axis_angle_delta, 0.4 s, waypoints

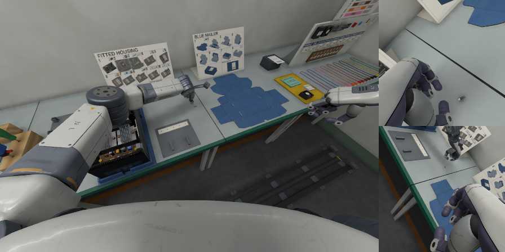R 391 -430 277, 0 0 -100, 59 81 0, 9, tips 17 30 107, 18 64 108, 6 44 74, -10 40 66, -21 39 60. L 717 -18 48, -2 -13 -99, -100 -1 2, 9, tips 17 -30 106, 17 -65 108, 6 -44 74, -10 -40 66, -22 -39 59. Base. Head 0 54. Camera 123 0 611, 58 0 -81, 0 -100 0

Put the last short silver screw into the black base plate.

right position: 0.0 0.0 0.0; gripper: 0.9; index: 0.0 0.0 0.0; middle: 0.0 0.0 0.0; ring: 0.0 0.0 0.0; little: 0.0 0.0 0.0
left position: -0.2 -0.2 -1.0; rotation: -0.50 0.04 0.86 9.4; gripper: 0.9; thumb: 0.0 0.0 0.0; index: 0.0 0.0 0.0; middle: 0.0 0.0 0.0; ring: 0.0 0.0 0.0; little: 0.0 0.0 0.0
base: 0.0 0.0 0.0
head: 0.0 -0.1
